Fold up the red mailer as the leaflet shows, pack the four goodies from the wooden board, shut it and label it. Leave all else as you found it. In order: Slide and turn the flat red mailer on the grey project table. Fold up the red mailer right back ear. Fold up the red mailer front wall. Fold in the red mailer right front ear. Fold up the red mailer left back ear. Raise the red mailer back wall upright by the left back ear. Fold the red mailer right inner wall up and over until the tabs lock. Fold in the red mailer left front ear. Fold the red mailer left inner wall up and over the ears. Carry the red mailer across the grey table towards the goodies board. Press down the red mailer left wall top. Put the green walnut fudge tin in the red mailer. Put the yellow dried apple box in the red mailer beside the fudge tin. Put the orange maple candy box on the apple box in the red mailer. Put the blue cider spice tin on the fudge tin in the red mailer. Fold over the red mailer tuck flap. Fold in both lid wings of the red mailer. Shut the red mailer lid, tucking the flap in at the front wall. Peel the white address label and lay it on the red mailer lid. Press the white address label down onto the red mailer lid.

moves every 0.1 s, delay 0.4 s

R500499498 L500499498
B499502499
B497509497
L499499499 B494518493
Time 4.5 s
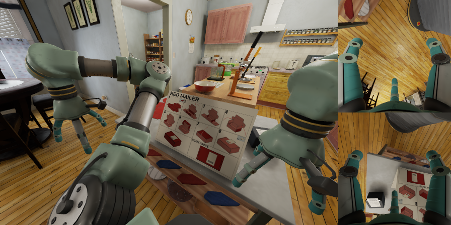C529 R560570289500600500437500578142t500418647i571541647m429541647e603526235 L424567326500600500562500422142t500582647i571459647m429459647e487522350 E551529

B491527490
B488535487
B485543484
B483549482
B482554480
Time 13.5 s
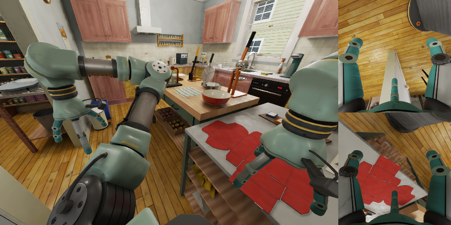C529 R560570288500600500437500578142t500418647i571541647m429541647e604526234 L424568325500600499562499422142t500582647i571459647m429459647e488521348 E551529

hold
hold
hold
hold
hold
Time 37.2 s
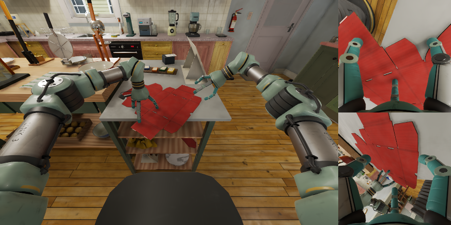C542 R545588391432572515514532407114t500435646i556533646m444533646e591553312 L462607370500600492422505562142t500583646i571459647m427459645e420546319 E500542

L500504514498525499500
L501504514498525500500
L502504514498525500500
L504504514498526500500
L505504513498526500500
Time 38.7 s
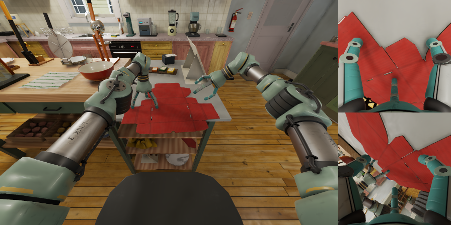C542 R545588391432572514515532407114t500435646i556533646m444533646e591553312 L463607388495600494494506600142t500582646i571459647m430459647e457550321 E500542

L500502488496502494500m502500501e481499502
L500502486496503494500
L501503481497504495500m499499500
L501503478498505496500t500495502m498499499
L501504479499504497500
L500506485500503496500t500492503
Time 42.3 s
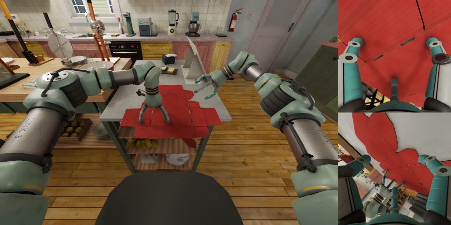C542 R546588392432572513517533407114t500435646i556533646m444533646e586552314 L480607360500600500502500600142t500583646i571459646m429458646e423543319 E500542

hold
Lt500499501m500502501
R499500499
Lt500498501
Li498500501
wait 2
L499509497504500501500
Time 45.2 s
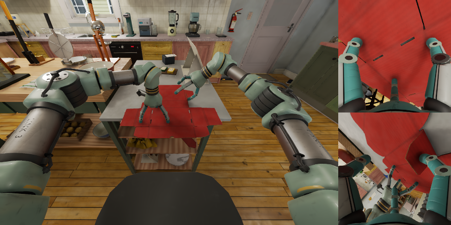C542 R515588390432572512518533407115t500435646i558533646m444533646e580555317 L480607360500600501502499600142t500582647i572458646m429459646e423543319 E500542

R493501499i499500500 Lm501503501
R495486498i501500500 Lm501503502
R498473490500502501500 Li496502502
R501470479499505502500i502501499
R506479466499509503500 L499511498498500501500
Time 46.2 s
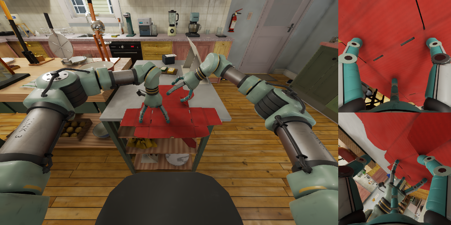C542 R509585380431570518508533406114t500435646i555532646m444533646e590557313 L481607360500600500502500600142t500582646i571458646m429459647e423543319 E500542

R511501432498516507500 L501491524i499501501
R511501432498516507500 L502494533500499500500t500501500i502499499m500499499
R510503432498516506500 L501501533t500502499m499497499
R510505433497516506500 L500506525i502499498
R507514442498514505500 L499510514i502500499
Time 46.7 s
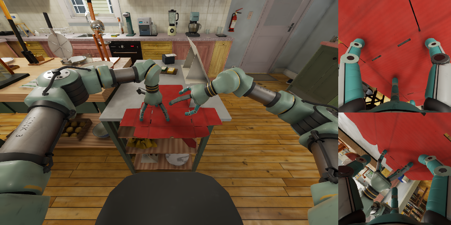C542 R515586353431564534482531407115t500435646i557533647m444533646e613563296 L481605364499600499502501600142t500580647i568460648m430462648e426541319 E500542

R501530460498511504500 L499512505t500501500
R496539483499506503500 L499513501i501500500
R494536505 L499517500
R495524520 L499519500
R497510526
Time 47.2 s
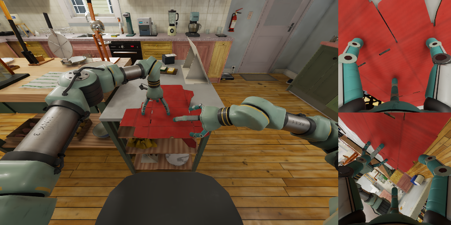C542 R518591328436559548458526413115t500435646i557533647m444533646e623570285 L481607374500600499501501600142t500581647i571459646m429459647e435543321 E500542

R498501523 L498519499t500502499
R499498515 Lt500503499i498501501
Lm500502501
R499499502 Li498502502m500503501
hold
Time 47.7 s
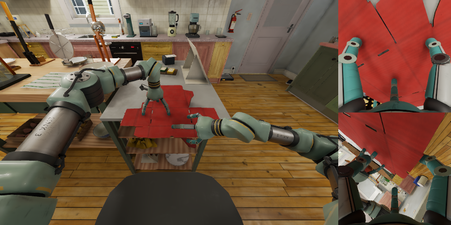C542 R517601334436559549456525414115t500435646i557533647m444533646e621578286 L481607376500600501501499600142t500581647i572458646m429457646e435544323 E500542

Ri499498500 Li497503502
R498495502499500499500 Lm500504501
R498488504497500497500i499497500
R496478510493499495500 Li496503502
R495470519490498492500i498497501e485462527 Lt500501500i496504502m500504501
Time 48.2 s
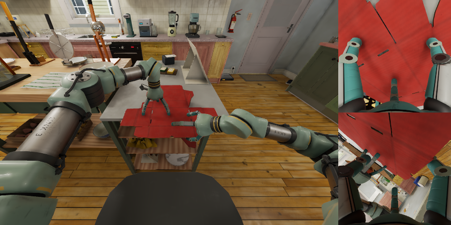C542 R517601336436559549456525414115t500435646i557534646m444533646e621578287 L481607376500600501501499600142t500582646i572458646m429457646e435544323 E500542

R493467528487497491500i497496501
R493470537486497489500i495494502 Lm501504501
R492478542486497490500i494493502 Li496504502
R493488546487497491500i493492502
R494497544490497493500i492491502 Lt500499501
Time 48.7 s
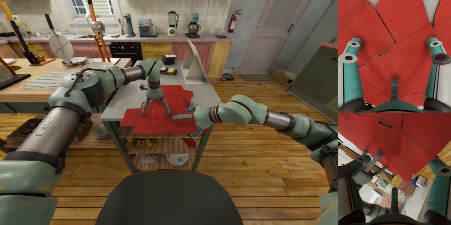C542 R516593341440569541459518411118t500435646i560537645m444533646e616567295 L481608376500600500501500600142t500583646i572458646m428459646e436544323 E500542

R496504538493498495500i491490502 Lm502504502
R497508530497499497500i491489502 Li495505503
R498509524i490489502
R499507515i490489502
R500502503i490489502 Lt500498501
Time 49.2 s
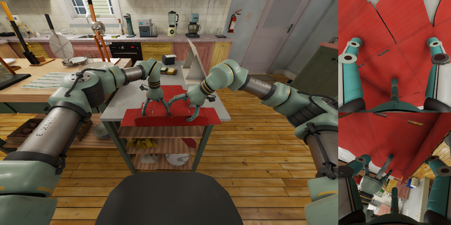C542 R514588357448582524464505407118t500435646i560536646m444533646e602556307 L481608376500600500501500600142t500583647i572458646m428459646e436544323 E500542

R500497489502500501500
R500491476503500501500 Lt500498500i495506503
R501491467505500503500i496494500 Lm503504502
R502496463507501504500i498497500
R503501464507501505500i500499500
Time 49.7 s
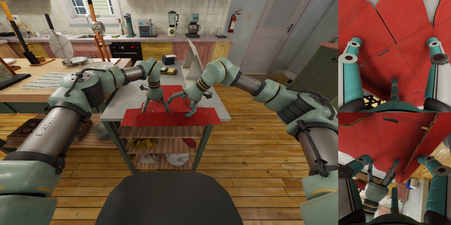C542 R514590361449583523464504407112t500435646i553530647m444533646e600556309 L481608376500600500501500600142t500583647i572458646m428459646e436544323 E500542

R502504471506501504500i502502500 Lt500497501i494507503
R501503481504501503500i503503500
R500502491502500502500i505505499 Lm503505502
R499501497501500501500i504505499 Lt500496502
Ri503504499
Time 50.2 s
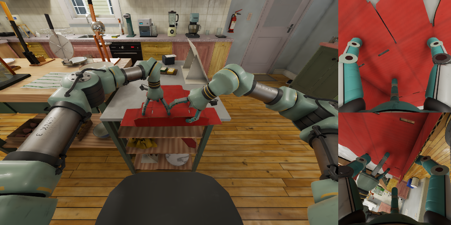C542 R515588346445577532463511408109t500435646i551526648m444533646e609559302 L481608376500600500501500600142t500583646i572458646m428459646e436544323 E500542

R499500500 Li493508503
Lm504505502
R503501500499500499500 L498518500t500495502
R510502498497500497500 L498517501
R521505496494501495500 L498516503
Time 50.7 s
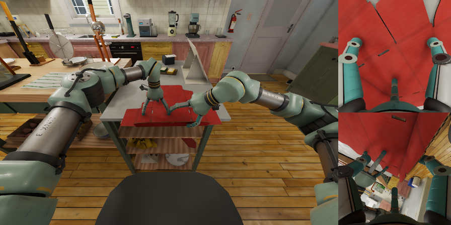C542 R515588344444576534462513408114t500435646i556532647m444533646e611560300 L481608376500600500501500600142t500583646i572458646m428459646e436544323 E500542

R532508493492501492500 L498515505t500495502i492509504
R541511491490501490500 L498515506
R546512490489501488500 L498515507t500497502m504507503
R548513489488501487500 L498515507m504508502
R547513489488501487500 L498516507t500502500i493509504m504508502
R546513489487501488500e514486485 L497516506t500504499e514511502
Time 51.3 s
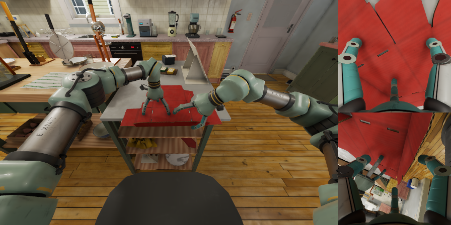C542 R524591342450581529462509408114t500435646i556532646m444533646e616558296 L482608377500600501501499600142t500580647i572458646m429457646e437544323 E500542

R545512490488502488500 L497517504t500505498e509513501
R541511490489502489500 L497518501t500507498m503507503
R532509493492501491500 L497519500t500509497
R521506496494500494500 L497520500t500510497
R510503499 L497520500t500511496
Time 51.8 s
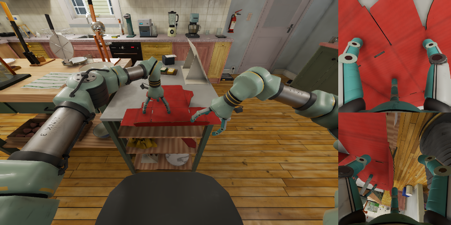C542 R545597336466593513461499408114t500435646i556532646m444533646e623552289 L482607379500600502501498600142t500575649i571459647m429459646e439545323 E500542

Lt500512495
Lt500512495
Lt500513495i493506503m503504502
Lt500514495
Li493505503m503503502
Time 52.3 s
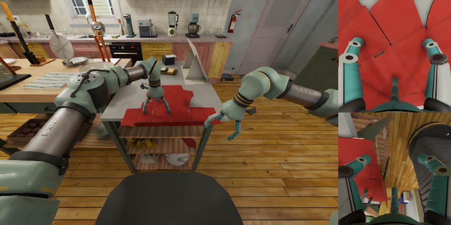C542 R557600333476597504460494409114t500435646i556532646m444533646e625551287 L482607379500600501501499600142t500577649i571461647m429461647e439545324 E500542

Lt500515494
R499500503 Lt500516493i493504503m503502501
R499501505 Li493503503
Lt500517493m503501501
Lt500518493
Lt500518492i493502502m504500501
Lt500519491
